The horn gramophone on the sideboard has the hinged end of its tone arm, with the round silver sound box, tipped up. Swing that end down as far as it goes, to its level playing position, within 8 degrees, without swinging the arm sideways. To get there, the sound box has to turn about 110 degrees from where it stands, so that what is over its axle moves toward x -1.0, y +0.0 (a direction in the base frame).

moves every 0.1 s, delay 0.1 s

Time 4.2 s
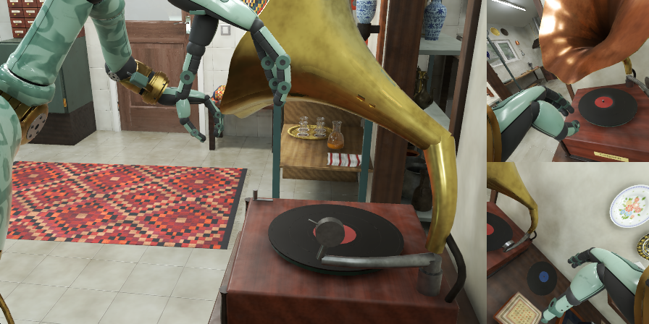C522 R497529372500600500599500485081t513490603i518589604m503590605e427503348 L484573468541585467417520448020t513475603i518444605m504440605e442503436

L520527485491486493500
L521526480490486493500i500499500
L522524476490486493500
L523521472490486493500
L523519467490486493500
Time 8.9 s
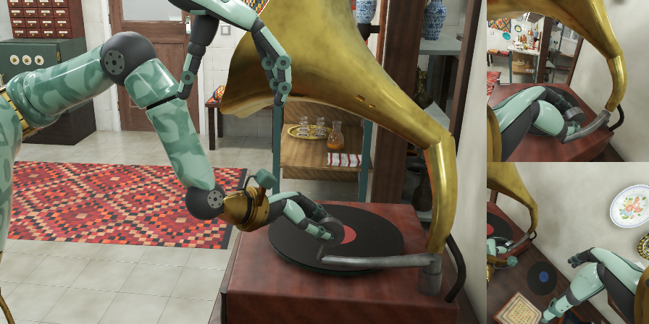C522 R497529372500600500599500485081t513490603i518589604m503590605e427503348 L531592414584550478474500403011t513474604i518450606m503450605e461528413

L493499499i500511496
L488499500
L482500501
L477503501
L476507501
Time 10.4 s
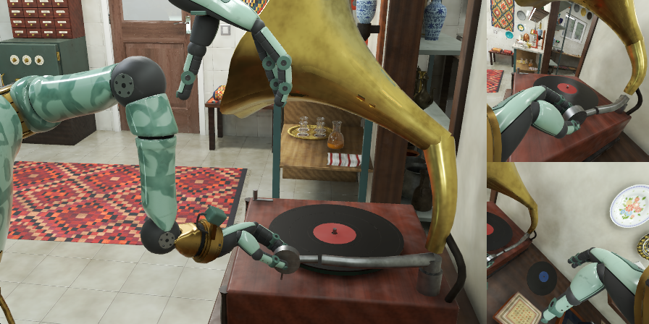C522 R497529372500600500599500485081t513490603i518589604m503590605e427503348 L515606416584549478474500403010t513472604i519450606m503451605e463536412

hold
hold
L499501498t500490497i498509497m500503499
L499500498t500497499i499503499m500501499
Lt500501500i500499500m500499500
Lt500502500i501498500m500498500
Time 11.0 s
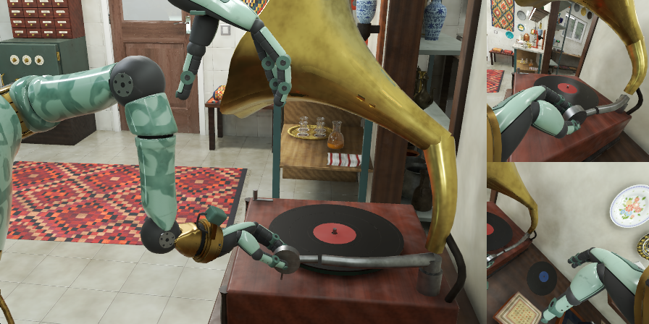C522 R497529372500600500599500485081t513490603i518589604m503590605e427503348 L515606416584550478474500403010t513473604i518450606m503450605e463535412

L499500499t500503500i501497500m500497500
Lt500505500i500497500m500496500
Lt500512500i500487499m500487500
L498500500t500514500i499484499m500485500
L491499501i499488499
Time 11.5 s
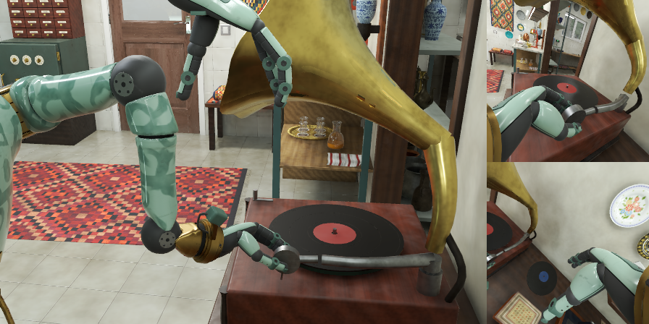C522 R497529372500600500599500485081t513490603i518589604m503590605e427503348 L515606416584550478474500403023t513479604i519443606m503443605e463535412

L483496502
L471492503i499499500
L461488504
L458486505e495487501
L460486505e498490506
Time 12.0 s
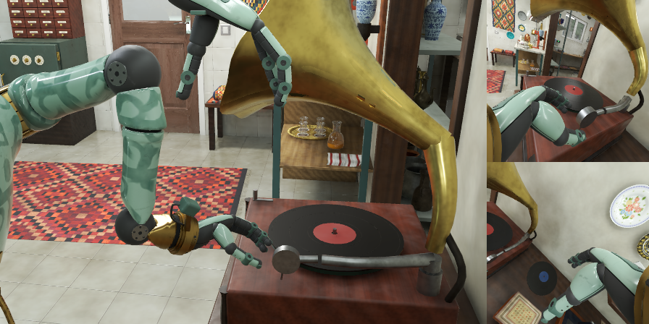C522 R497529372500600500599500485081t513490603i518589604m503590605e427503348 L503602417584550477474500403046t513490604i518431605m503432605e461531411

L469490504e499494504
L479494502
L489497501
hold
hold
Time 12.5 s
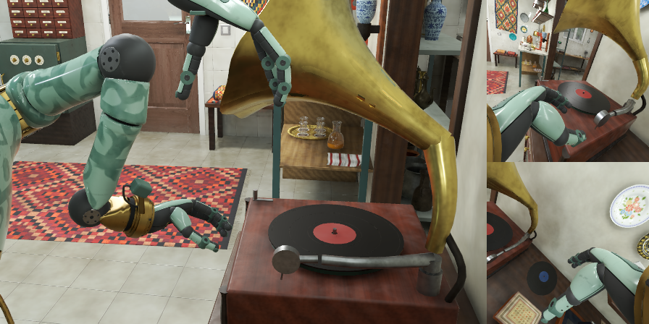C522 R497529372500600500599500485081t513490603i518589604m503590605e427503348 L489597419584550478474500403046t513490604i518431605m503432605e460528412

hold
L498501500
hold
hold
hold
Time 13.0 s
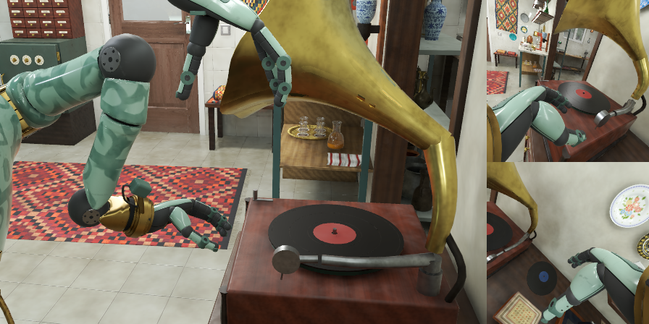C522 R497529372500600500599500485081t513490603i518589604m503590605e427502348 L489597419584550478474500403046t513490604i518431605m503432605e460528412

hold
hold
hold
hold
hold
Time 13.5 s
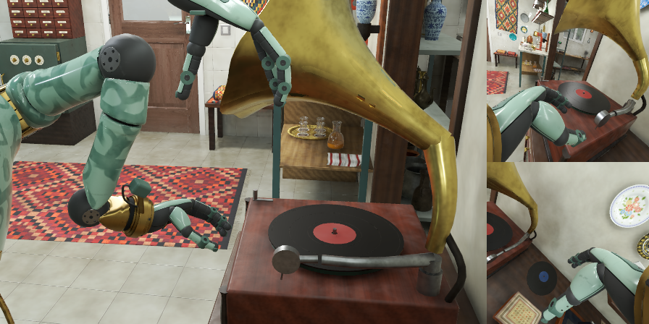C522 R497529372500600500599500485081t513490603i518589604m503590605e427502348 L489597419584550478474500403046t513490604i518431605m503432605e460528412

done
